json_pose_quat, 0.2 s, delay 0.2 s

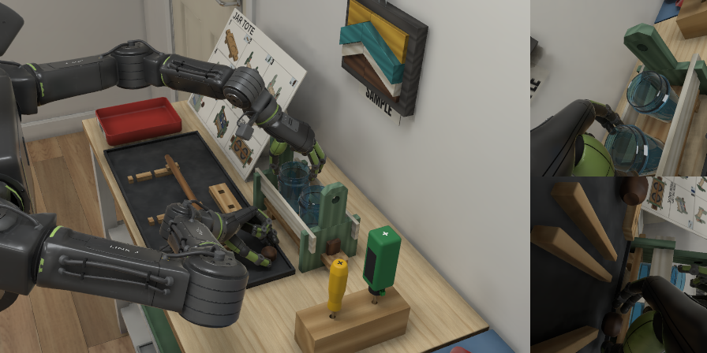R 521 -51 25, 69 -39 -61, 49 87 0, 46, tips 15 17 124, 24 77 125, 6 78 125, -10 40 66, -21 39 60. L 618 59 129, 9 13 -99, -88 48 -1, 59, tips 15 -9 124, 24 -82 125, 6 -82 125, -10 -42 56, -22 -42 51. Base. Camera 167 -993 916, 28 77 -57, 94 -33 2
{"right": {"position": [0.521, -0.051, 0.025], "rotation": [0.428, 0.227, 0.868, -0.112], "gripper": 0.046, "thumb": [0.015, 0.017, 0.124], "index": [0.024, 0.077, 0.125], "middle": [0.006, 0.078, 0.125], "ring": [-0.010, 0.040, 0.066], "little": [-0.021, 0.039, 0.060]}, "left": {"position": [0.618, 0.059, 0.129], "rotation": [0.071, -0.509, 0.857, 0.035], "gripper": 0.059, "thumb": [0.015, -0.009, 0.124], "index": [0.024, -0.082, 0.125], "middle": [0.006, -0.082, 0.125], "ring": [-0.010, -0.042, 0.056], "little": [-0.022, -0.042, 0.051]}, "base": [0.000, 0.000, 0.000]}

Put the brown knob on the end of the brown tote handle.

{"right": {"position": [0.521, -0.051, 0.024], "gripper": 0.037, "thumb": [0.015, 0.022, 0.124], "index": [0.024, 0.072, 0.125], "middle": [0.006, 0.073, 0.125]}, "left": {"position": [0.618, 0.060, 0.128], "rotation": [0.070, -0.509, 0.857, 0.036], "gripper": 0.044, "thumb": [0.016, -0.020, 0.124], "index": [0.023, -0.076, 0.125], "middle": [0.006, -0.077, 0.125], "ring": [-0.011, -0.043, 0.056], "little": [-0.022, -0.041, 0.051]}}
